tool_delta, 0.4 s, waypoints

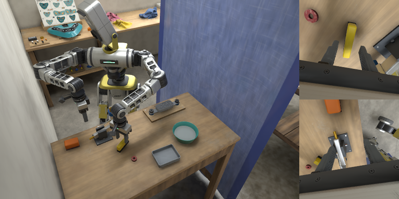R -358 815 840, 0 100 1, -49 0 87, 65. L -147 912 758, 0 100 0, -85 0 53, 48. Base. Camera 1801, 0 64 77, 100 -1 0

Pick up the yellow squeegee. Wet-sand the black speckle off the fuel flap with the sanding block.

R605469607501501512508 L500500508500500498500 B500500500
